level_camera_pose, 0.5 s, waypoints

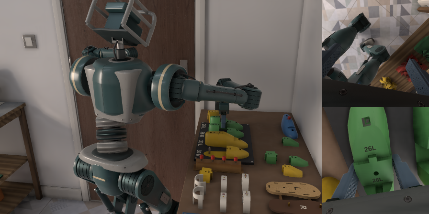R 295 681 1502, -1 100 -1, -18 -1 -98, 54. L -159 514 1513, 1 100 0, 97 -1 24, 110. Base. Camera 716, -1 36 93, 100 4 0
R574670625499600499482499402054 L460629628501600500597499524110 B500500500

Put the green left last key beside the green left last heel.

R574672625500600500483500401041
